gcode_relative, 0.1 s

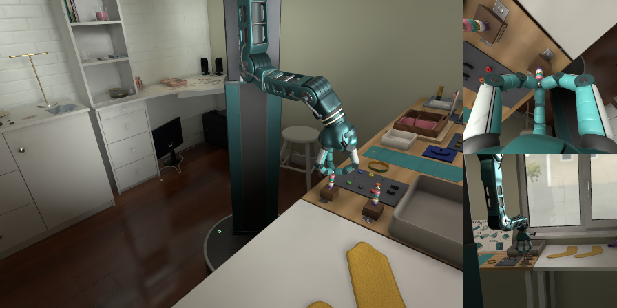R 333 220 82, 0 0 -100, -50 -87 0, 8, tips 0 -12 136, 10 6 136, -11 6 136. Base. Camera 1019 -12 501, -89 -7 -45, -6 100 -5

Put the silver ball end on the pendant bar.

G91 G1 X-0.4 Y0.3 Z0.0 A0.0 B0.1 C-3.3 S0.0
M100 (middle) 0.0 -1.0 -0.2
